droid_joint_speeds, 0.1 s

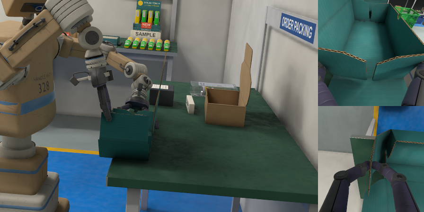R joints 138 23 -95 133 -81 23 109, 336 -188 933, 29 -8 -95, 1 100 -9, 0, tips 0 -6 146, 0 7 146. L joints 78 55 -90 100 -31 38 150, 392 129 820, -6 -91 -40, -99 1 13, 126, tips 0 90 136, 0 -90 136. Torso joints 353. Base. Camera 489 -1576 1347, 0 97 -26, 100 2 8

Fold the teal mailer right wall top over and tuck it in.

[0.09, -0.07, -0.10, 0.01, 0.09, 0.02, 0.06, 1.00, 0.000, 0.000, 0.000, 0.000, 0.000, 0.000, 0.01, 0.00, 0.00, 0.01, 0.00, -0.01, 0.01, 0.00, 0.000, 0.001, -0.011, 0.000, -0.023, -0.018, -0.002, 0.000, 0.000, 0.00]
